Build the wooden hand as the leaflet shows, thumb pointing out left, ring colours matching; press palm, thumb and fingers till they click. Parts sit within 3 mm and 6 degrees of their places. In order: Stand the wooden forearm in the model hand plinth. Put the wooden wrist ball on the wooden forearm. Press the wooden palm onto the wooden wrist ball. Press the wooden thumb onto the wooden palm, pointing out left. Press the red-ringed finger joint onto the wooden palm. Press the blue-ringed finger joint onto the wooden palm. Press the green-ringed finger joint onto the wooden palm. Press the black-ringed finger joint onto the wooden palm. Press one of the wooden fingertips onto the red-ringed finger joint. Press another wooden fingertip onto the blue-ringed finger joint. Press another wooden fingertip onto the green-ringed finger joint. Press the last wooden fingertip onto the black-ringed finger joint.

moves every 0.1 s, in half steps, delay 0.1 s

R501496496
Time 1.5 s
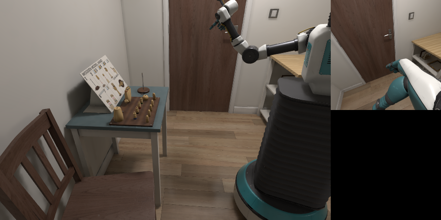C530 R590550630448572546566500575096t515488623i521606624m504606625r487607622l472604602e634580560

R501490496
R503474496e504478501
R503456496e508458499
R505438495502500502500e510440499
R503434496e508436499
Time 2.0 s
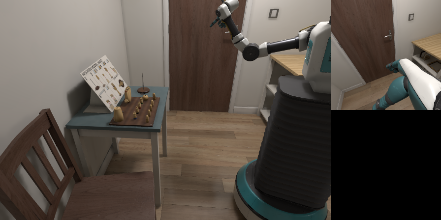C530 R591543630448572546566500575096t515488623i521606624m504606625r487607622l472604602e635573559

R502444498500500500500e508442499
R498450498e508446499
R498456498e508450499
R500456498e508452499
R500462498e510458499
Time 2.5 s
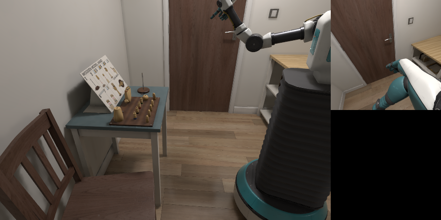C530 R591531630448572546566500575096t515488623i521606624m504606625r487607622l472604602e636560559

R500476498e510470497
hold
hold
hold
hold
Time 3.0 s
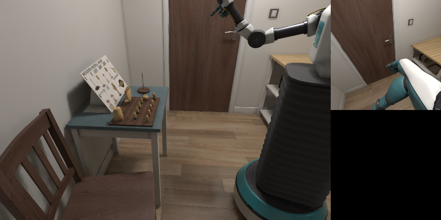C530 R590529630448572546566500575096t515488623i521606624m504606625r487607622l472604602e638557558

hold
hold
B503500502
B507500506
B513501511
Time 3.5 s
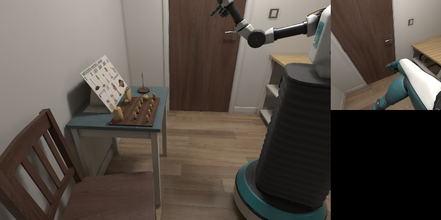C530 R589528629447572546566500575096t515488623i521606624m504606625r487607622l472604602e636557558

B518501516
R496498496 B523502520
B528502525
B533502528
B537502531
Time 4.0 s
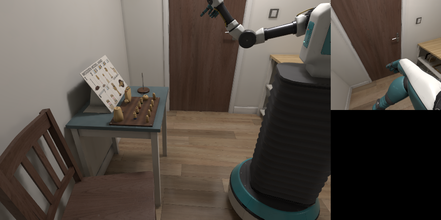C530 R565528625444572541560500580096t515488623i521606624m504606625r487607622l472604602e618557557

B540503534
B544504538
B546504540
B548504542
B549504542
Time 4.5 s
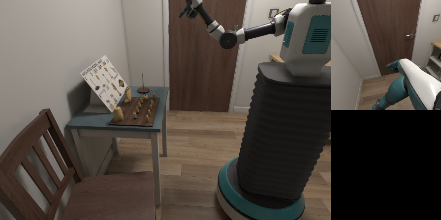C530 R525529612439572533548500588096t515488623i521606624m504606625r487607622l472604602e587557553

B550504543
B550504543
B550504543
B549504542
B546504540
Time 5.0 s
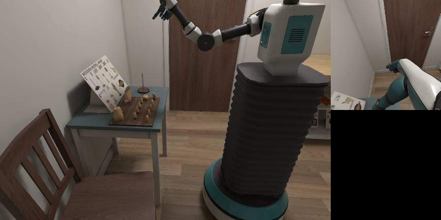C530 R482529592435572524534500594096t515488623i521606624m504606625r487607622l472604602e552557542

B544504538
R507494498500500500500 B541504536
B538503533
B535502531
B531502527
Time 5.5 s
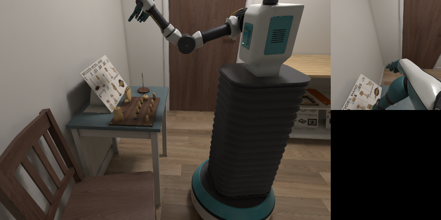C530 R450528570432572515522500598096t515488623i521606624m504606625r487607622l472604602e526557530

B526502522
B521501518
B516501514
B510501509
hold
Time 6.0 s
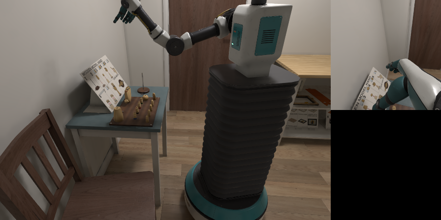C530 R435529558432572511516500599096t515488623i521606624m504606625r487607622l472604602e514557523

hold
hold
hold
hold
hold
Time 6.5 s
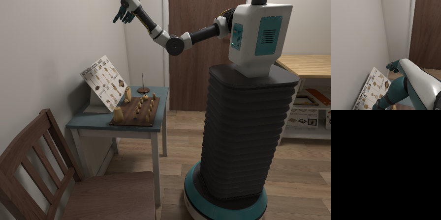C530 R436529558432572511516500599096t515488623i521606624m504606625r487607622l472604602e514557523

R502496496
hold
hold
hold
hold
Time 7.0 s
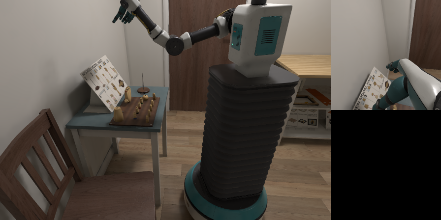C530 R436528558432572511516500599096t515488623i521606624m504606625r487607622l472604602e514557523

E499500
E486505
E459516
E425529
E395540
E379546
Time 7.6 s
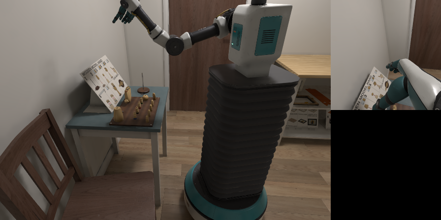C530 R436529558432572511516500599096t515488623i521606624m504606625r487607622l472604602e514557523

E382545
E403537
E438524
hold
hold
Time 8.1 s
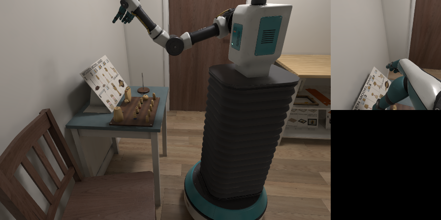C530 R436529558432572511516500599096t515488623i521606624m504606625r487607622l472604602e514557523

hold
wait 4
Rr500499500
Ri501500500m501500500r500480501l501492504
Ri502500500m502500500r501448487l503463506
Rr502437457l507439486
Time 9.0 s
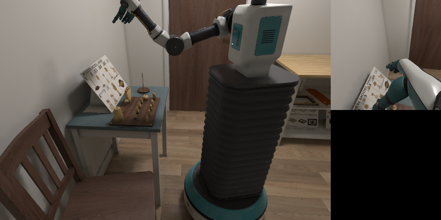C530 R435529558432572511516500599096t515488623i522605624m504606625r487595623l472600605e514557523

Ri502500500r502456447l506444457
Rr502484459l505472452
Rr501498486l501496471
Rr500500498l500501493
Rr500500498l500500498
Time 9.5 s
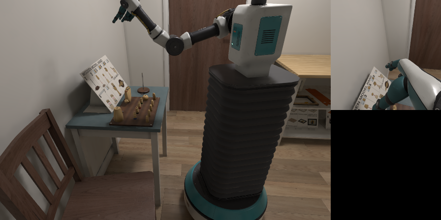C530 R436528558432572511516500599096t515488623i524605624m506606625r490540570l479539562e514557523

R501498498500498500500r500501496l500500498
R498506499499494498500l500500498
R492520500501490496500
R486534502500484494500
R480548502500476492500
R477558500499470490500
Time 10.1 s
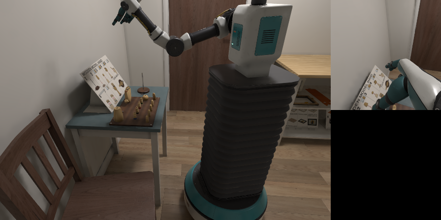C530 R433534558433574506508500600096t515488623i524605624m506606625r490540566l479539560e515560525

R474570497499464488500
R476578497499460488500
R475588493499454488500
R479592492499452488500
R484598488499448490500
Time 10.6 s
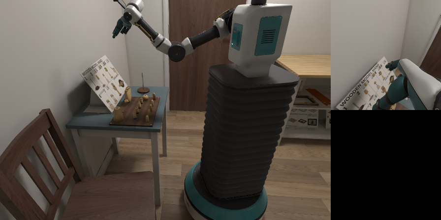C530 R427553557443581485476502597096t515488623i524605624m506606625r490540566l479539560e519570533

R491596484498446492500
R498598480498444494500
R506594477497442497500
R513592473496442499500
R521586473494444502500
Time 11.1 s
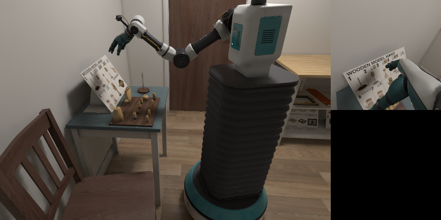C530 R426577552460583461436505577096t515488623i524605624m506606625r490540566l479539560e528583545

R528578469492446502500
R535572469493448504500
R538562468492452507500
R543556469490456509500
R545548470490460509500
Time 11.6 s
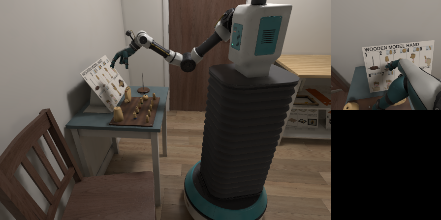C530 R433595545479580443410506543096t515488623i524605624m506606625r490540566l479539560e541591557

R546540472490464509500
R543532475490468507500
R539524476490472507500
R536518479492478507500
R530514483493482506500
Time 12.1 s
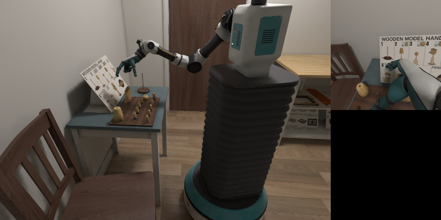C530 R443604538490574433401502517096t515488623i524605624m506606625r490540566l479539560e550595565

R526510488493486504500
R518504490495490504500
hold
hold
R503496497
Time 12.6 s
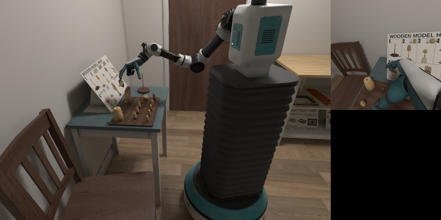C530 R448606536494571430400500508096t515488623i524605624m506606625r490540566l479539560e553595568

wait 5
R503494497
hold
hold
hold
R494510485500498500500t500506501i500492501m500493500
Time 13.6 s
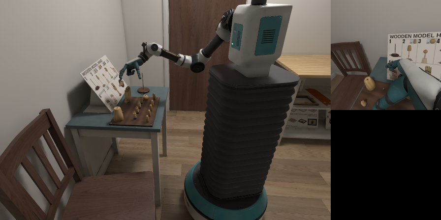C530 R448606536494571430400500508096t515488623i524605624m506606625r490540566l479539560e553595568

R485526469500496500500t500510501m500489500
R473546450500494500500t500508501i500493501m500495500
R465556439500494500500t500505500i500497500m500495500
R460564435502494501500t500510501i500494500m500496500r500500499l500500499
R460566435502494501500t500501500i500499500m500498500r500499500l500501500
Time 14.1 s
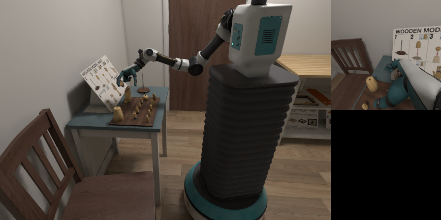C530 R442617525497571429400500504082t515499624i524595626m506596625r490540566l479539560e547597554

R462564434502494501500r500500501
R465560437502494499500r500500501
R470550446502494501500
R478536461l500499500
R489518478
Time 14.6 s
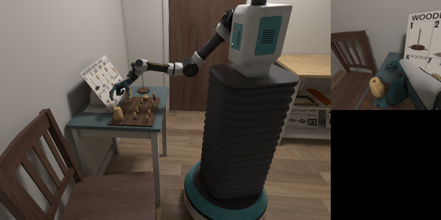C530 R433631512501572430400500498082t515498624i524596626m506596625r490540566l478539560e538593541

R497504490
hold
R502496499500500500500
hold
hold
R500510485t500505500i500496500m500495500
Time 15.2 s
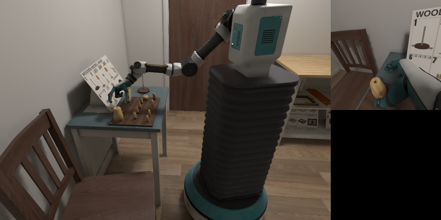C530 R433632511501572430400500498083t515498624i524596626m506596625r490540566l478539560e537592540

R496526474
R494538460t500505500i500496500
R494542458t500505500i500496500m500495500
R496540459t500505500i500496500m501495500
R497532468502502499500t500505500i500496500m501495500
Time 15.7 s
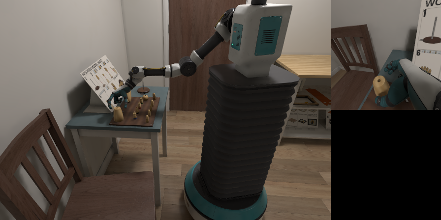C530 R431641503501571430400500498068t515506624i524589626m506588625r490540566l478539560e533589534

R500518479t500505500i500496500m500495500
Rt500504500i500496500m500495500
R503498497t500504500i500496500m500495500
Rt500504500i500496500m500495500
Rt500504500i500495500m500495500
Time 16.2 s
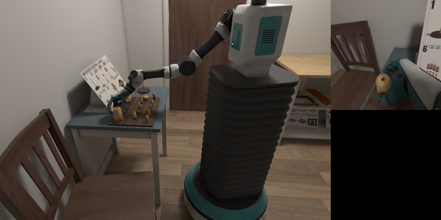C530 R431644501501572431400500499055t515512624i524584626m506581625r490540566l478539560e532588532

Rt500504500i500495500m500495500
Rt500504500i500495500m500495500
Rt500504500i500495500m500495500
Rt500504500i500495500m500498500
Rt500499500i500495500m500500499
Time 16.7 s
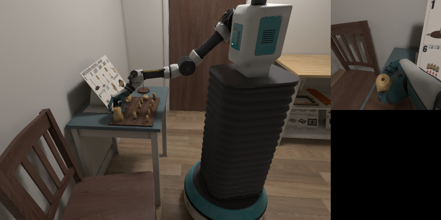C530 R431644501501572431400500499045t515516625i524576626m506576626r490540566l478539560e532588532

Ri500494500
Ri500494500
Ri500497500
Rt501511499i499495499m500496500r500500498l501501499
Rt501523496i499490497m500491498r500500497l501500497
Rt502531493i498486496m499487497
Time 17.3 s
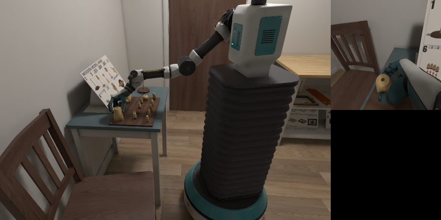C530 R431644501501572431400500499042t515516624i524571626m506575625r490540566l479539559e532588532

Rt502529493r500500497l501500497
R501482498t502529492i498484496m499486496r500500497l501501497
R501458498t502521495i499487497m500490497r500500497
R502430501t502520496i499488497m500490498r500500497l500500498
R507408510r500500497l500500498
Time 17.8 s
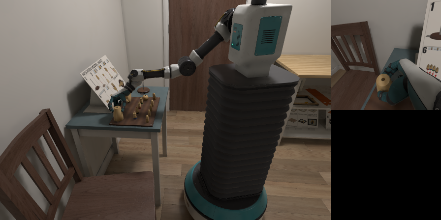C530 R431640501501572431400500499040t515518624i524571625m506574625r490540561l479540555e534590532

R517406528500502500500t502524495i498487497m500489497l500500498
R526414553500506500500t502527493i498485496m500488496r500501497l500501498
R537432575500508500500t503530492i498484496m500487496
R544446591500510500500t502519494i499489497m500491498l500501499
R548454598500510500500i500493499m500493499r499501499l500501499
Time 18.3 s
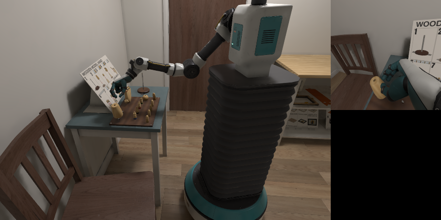C530 R436621512498572431400500504001t517544618i522556622m506562621r490541557l479540552e543596543

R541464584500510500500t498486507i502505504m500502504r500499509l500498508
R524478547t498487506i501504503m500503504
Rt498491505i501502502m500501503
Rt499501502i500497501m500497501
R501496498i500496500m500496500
